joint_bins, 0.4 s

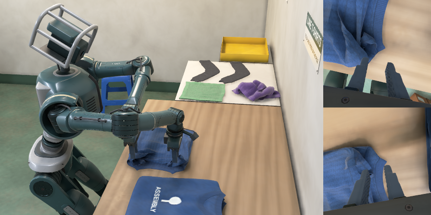R joints 107 38 -119 99 -76 65 68, 474 -159 881, 1 10 -99, -22 -97 -10, 26. L joints 100 -11 -103 95 -81 78 92, 299 -121 884, 2 7 -100, -21 -98 -7, 31. Torso joints 346. Base. Camera 402 -1559 1836, 1 89 -46, 100 -3 -2

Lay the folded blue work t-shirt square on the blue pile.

138 118 135 122 137 146 132 92 137 143 140 139 135 132 124 93 128 128 128 128
